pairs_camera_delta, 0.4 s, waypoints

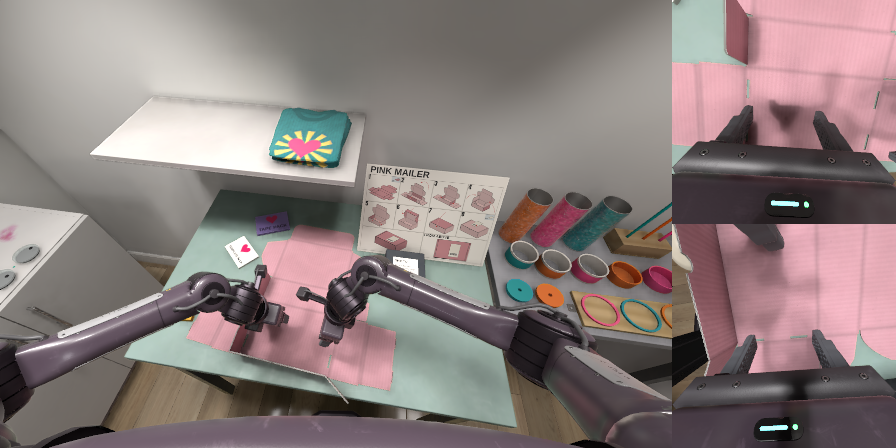R -21 267 737, -21 57 80, 23 -76 61, 73. L -178 246 764, 6 40 91, 97 17 -14, 80. Base. Camera 835, 0 -62 -78

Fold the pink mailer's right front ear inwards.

R: position x=+8 y=+56 z=-67 rotation rx=-0.4 ry=+0.2 rz=-0.2 grip=-24 | L: position x=+0 y=+41 z=+50 rotation rx=-0.4 ry=-0.2 rz=+0.2
